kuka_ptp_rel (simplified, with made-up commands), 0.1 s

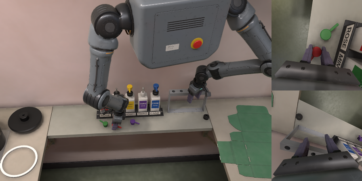R joints -36 39 -25 111 -17 -54 38, 151 -251 182, 10 4 -99, -35 94 0, 55. L joints -9 16 -45 64 12 -53 -64, 204 222 20, 5 23 -97, 98 -21 0, 31. Torso joints 764. Base. Camera -826 390 1336, 69 -20 -70, -27 -96 1

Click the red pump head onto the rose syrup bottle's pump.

R: PTP_REL {A1 0.39, A2 0.69, A3 -0.65, A4 -3.55, A5 0.95, A6 3.01, A7 -1.95}
L: PTP_REL {A1 -0.66, A2 0.76, A3 0.05, A4 2.07, A5 0.19, A6 -1.11, A7 -0.14}
L: GRIP(0.0)
